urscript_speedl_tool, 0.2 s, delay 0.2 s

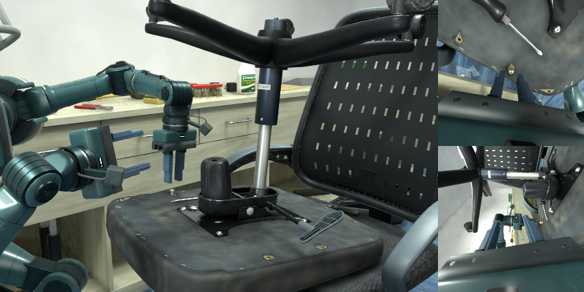R -146 175 741, 56 0 83, 18 97 -13, 50. L -117 311 1023, -7 100 -5, -63 -8 -77, 26. Camera 988, 0 22 98, 100 1 0

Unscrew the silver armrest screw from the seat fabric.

speedl(in_tool([0.000, 0.000, 0.000, 0.00, 0.00, 0.00]), a=5) # right
rq_move(139) # right
speedl(in_tool([0.000, 0.004, 0.030, -0.01, 0.00, 0.05]), a=5) # left
rq_move(195) # left
